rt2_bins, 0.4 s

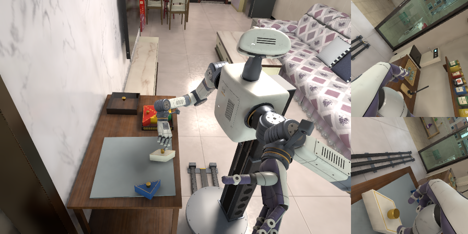R 381 -152 119, 29 11 -95, -17 98 6, 31, tips 15 15 124, 15 78 125, 6 44 74, -10 40 66, -21 39 60. L 401 528 635, 99 11 -7, 13 -92 36, 96, tips 15 12 123, 21 -106 124, 4 -106 125, -13 -107 122, -28 -104 102. Base. Camera 611 708 1048, -25 -73 -63, -96 29 5

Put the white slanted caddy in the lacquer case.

0 130 132 120 127 127 129 173 128 128 128 128 128 128 128 128 128 128 128 128 128 128 128 128 128 128 128 128 128 0 128 128 128 128 128 128 128 128 128 128 128 128 128 128 128 128 128 128
